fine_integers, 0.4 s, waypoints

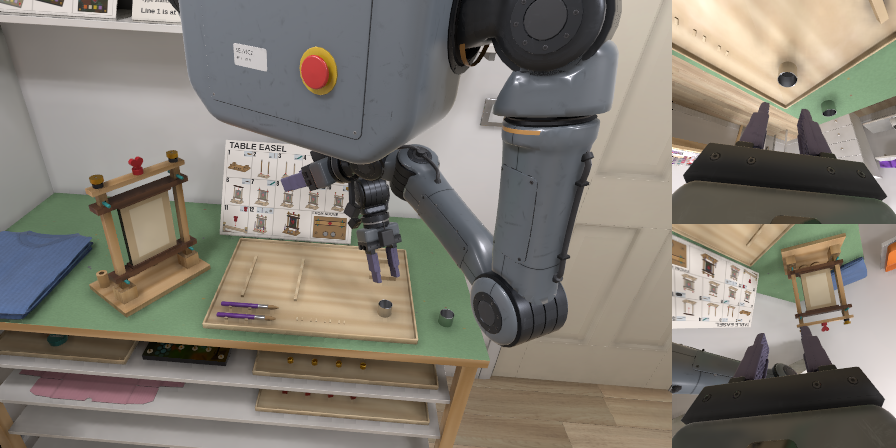R 188 189 1182, 5 86 -51, -100 7 1, 46. L 327 22 924, -20 -42 -89, 87 -48 3, 41. Base. Camera -476 -330 1593, 72 45 -52, 56 -83 5
18834,18915,118167,-15275,16413,8773,4636,32720,2185,92371,24309,14206,-5728,4134,0,0,0

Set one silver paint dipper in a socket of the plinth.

18823,18920,118146,-15277,16413,8784,4636,32526,1285,92478,24682,14373,-5615,4134,-10,25,0
